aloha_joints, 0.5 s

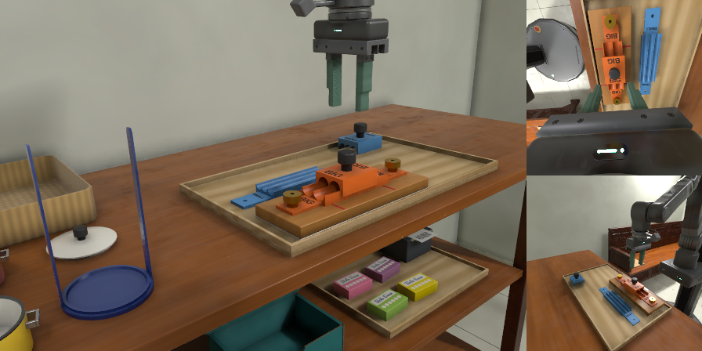R joints -13 32 85 0 63 97, 546 49 183, 0 0 -100, 99 11 0, 46. Torso joints 444. Camera -15 535 322, 81 -47 -33, -52 -86 -4
[-0.234, 0.555, 1.491, -0.002, 1.092, 1.700, 0.42, 0.444]

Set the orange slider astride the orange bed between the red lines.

done
